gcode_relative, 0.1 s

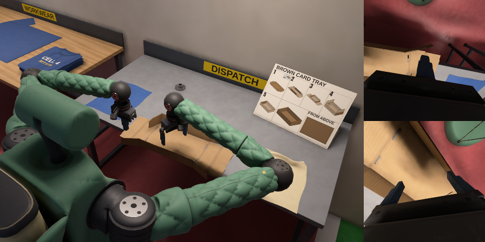R 602 -21 88, 0 0 -100, -92 38 0, 110. L 505 191 117, 0 0 -100, -3 100 0, 0. Base. Camera -215 -585 1054, 64 41 -65, 55 -83 2

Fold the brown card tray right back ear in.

T1 G91 G1 X-2.6 Y-3.0 Z-0.1 A0.0 B0.0 C4.1 S110.0
